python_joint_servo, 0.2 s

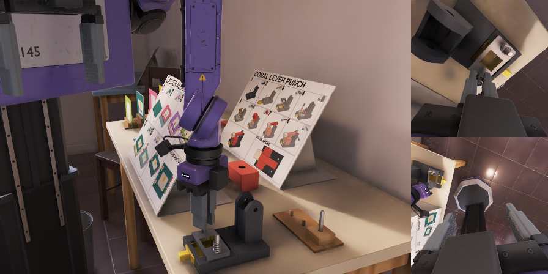R joints 170 27 36 133 -14 -69 73, 333 -132 1134, 0 0 -100, 0 -100 0, 94. L joints 126 -15 17 118 -34 -9 60, 361 110 839, -1 0 -100, -2 -100 0, 13. Torso joints 820. Base. Camera 726 -351 1190, -59 75 -30, 79 61 -1
right.servo_j([2.961, 0.475, 0.620, 2.322, -0.247, -1.212, 1.266])
right.gripper.move(0.094)
left.servo_j([2.196, -0.261, 0.294, 2.065, -0.600, -0.163, 1.039])
left.gripper.move(0.013)
torso.move(0.820)
base.move(0.000, 0.000, 0.000)

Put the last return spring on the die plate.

right.servo_j([2.963, 0.476, 0.620, 2.324, -0.247, -1.212, 1.267])
left.servo_j([2.156, -0.292, 0.274, 2.041, -0.604, -0.131, 1.036])
left.gripper.move(0.027)
